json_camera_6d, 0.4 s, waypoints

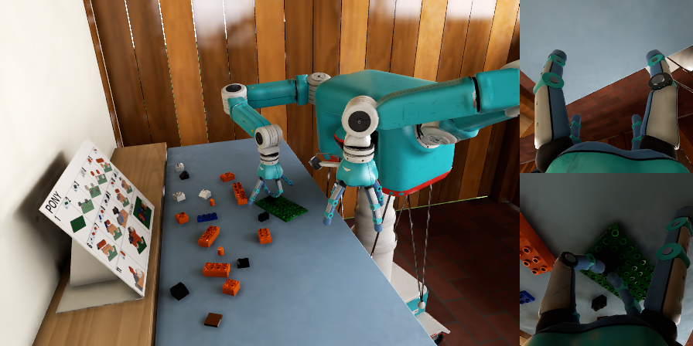R 38 76 1286, 5 90 43, 63 31 -71, 10, tips 0 -12 111, 95 0 109, 0 11 110, -92 0 113. L 206 82 827, 5 90 43, -45 -36 81, 126, tips 0 73 123, 73 0 123, 0 -73 123, -73 0 123. Base. Camera 651, -5 -90 -43
{"right": {"position": [0.038, 0.076, 1.286], "rotation": [0.775, -0.305, 0.553, 0.630, 0.309, -0.713], "gripper": 0.010, "thumb": [0.000, -0.012, 0.111], "index": [0.095, 0.000, 0.109], "middle": [0.000, 0.011, 0.110], "ring": [-0.092, 0.000, 0.113]}, "left": {"position": [0.206, 0.082, 0.827], "rotation": [-0.890, 0.235, -0.391, -0.453, -0.362, 0.815], "gripper": 0.126, "thumb": [0.000, 0.073, 0.123], "index": [0.073, 0.000, 0.123], "middle": [0.000, -0.073, 0.123], "ring": [-0.073, 0.000, 0.123]}, "base": [0.000, 0.000, 0.000]}

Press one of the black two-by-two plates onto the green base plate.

{"right": {"position": [0.038, 0.080, 1.288], "rotation": [0.776, -0.305, 0.553, 0.630, 0.309, -0.713], "gripper": 0.012, "thumb": [0.000, -0.013, 0.111], "index": [0.097, 0.000, 0.108], "middle": [0.000, 0.012, 0.111], "ring": [-0.094, 0.000, 0.110]}, "left": {"position": [0.206, 0.082, 0.827], "rotation": [-0.890, 0.235, -0.391, -0.453, -0.362, 0.814], "gripper": 0.126, "thumb": [0.000, 0.073, 0.123], "index": [0.073, 0.000, 0.123], "middle": [0.000, -0.073, 0.123], "ring": [-0.073, 0.000, 0.123]}, "base": [0.000, 0.000, 0.000]}
